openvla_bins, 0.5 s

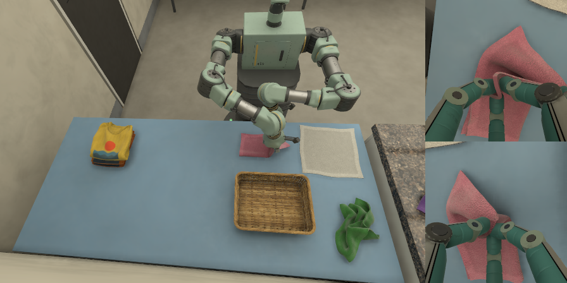R 288 25 1042, 29 40 87, -72 69 -8, 1, tips 0 -16 145, -1 0 144, -9 2 143. L 295 -61 1091, 28 57 77, 61 52 -60, 4, tips 0 12 146, 4 -3 146, -11 -6 144. Base. Camera 1835, -7 -49 -87

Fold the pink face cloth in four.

93 135 146 126 149 117 57 128 128 128 128 128 128 128 128 128 93 134 146 126 148 116 65 128 128 128 128 128 128 128 128 128 128 128 128
